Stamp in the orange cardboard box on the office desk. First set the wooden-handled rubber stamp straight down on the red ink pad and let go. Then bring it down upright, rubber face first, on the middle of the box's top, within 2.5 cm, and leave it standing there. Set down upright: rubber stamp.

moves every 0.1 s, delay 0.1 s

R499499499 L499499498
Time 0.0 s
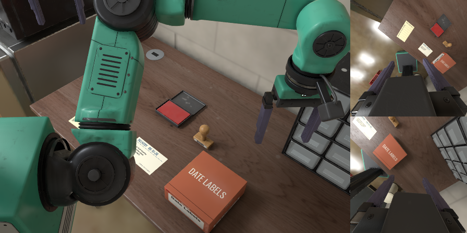C548 R551620344500600500600500502080e481561362 L437594408500600500600500503080e392559354

R496504504
R492511512
R488517521 L498500499
R484523528
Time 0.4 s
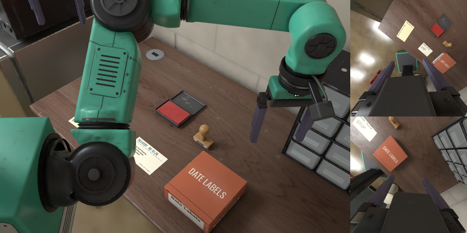C548 R549624348500600500600500502080e480563364 L437594408500600500600500503080e393559354

R482527531
R482529533
R482529533e482514508
R481529533
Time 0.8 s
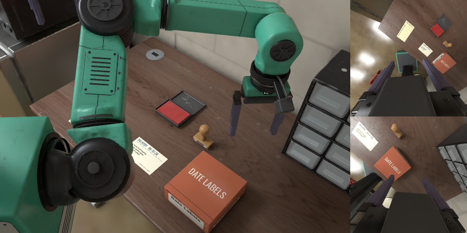C548 R542637363500600499600500502080e471570369 L437594408500600500600500503080e392559354

R481529534
R481529534
R481529534
R481529534
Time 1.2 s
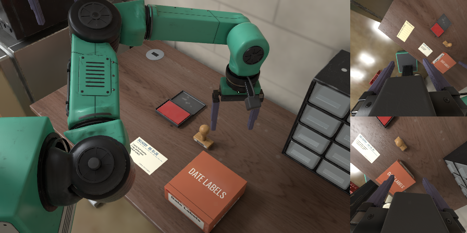C548 R534650378500600499600500502080e464577373 L437594408500600500600500503080e392559354

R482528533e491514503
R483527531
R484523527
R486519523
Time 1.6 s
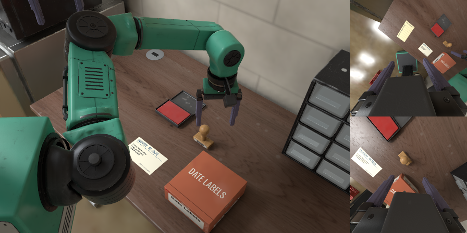C548 R527663393500600499600500502080e460585374 L437594408500600500600500503080e393559354

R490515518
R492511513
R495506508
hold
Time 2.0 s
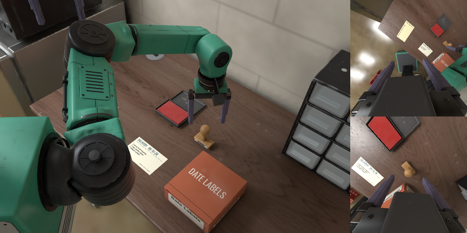C548 R523670401500600499600500502080e458590375 L437594408500600500600500503080e393559354

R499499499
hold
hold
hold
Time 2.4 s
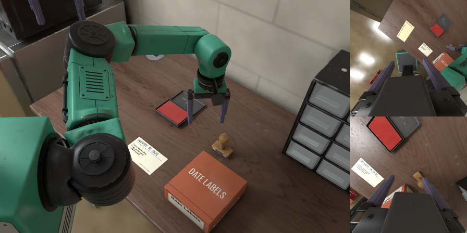C548 R523670401500600500600500502080e458590375 L437594408500600500600500503080e393559354

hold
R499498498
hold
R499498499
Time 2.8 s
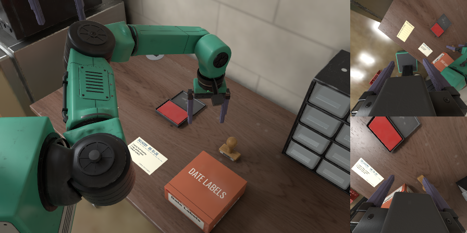C548 R523670401500600500600500502080e458590375 L437594408500600500600500503080e393559354

hold
hold
R511500492
R524503484
R532507479
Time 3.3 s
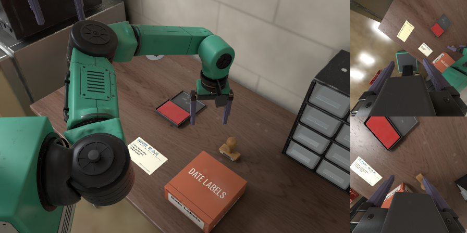C548 R528670398500600500600500502080e462590376 L437594408500600500600500503080e393559354

R536512477e531504504
R529520481
R518526487
R508525493
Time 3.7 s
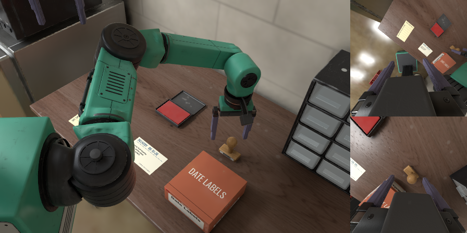C548 R540678390499600500600501502080e472592377 L438594408500600500600500503080e393559354

R501519498501500499460
R499510499501500499460
R500503499500500499460
R499500499500500500460
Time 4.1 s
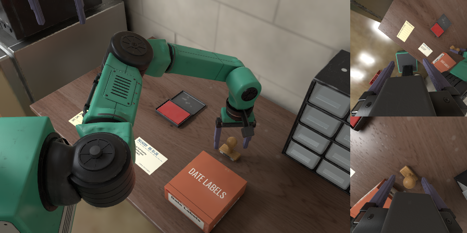C548 R541685389500600500600500502058e475597378 L437594408500600500600500503080e392559354

R499499499500500500460
R499499499500500500460
hold
hold
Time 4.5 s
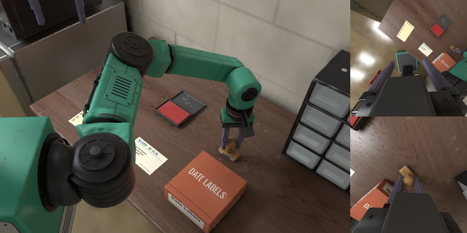C548 R541685389500600500600500502029e475598378 L437594408500600500600500503080e392559354

hold
R496491502
R491483507
R482480516
R472482524e478490498
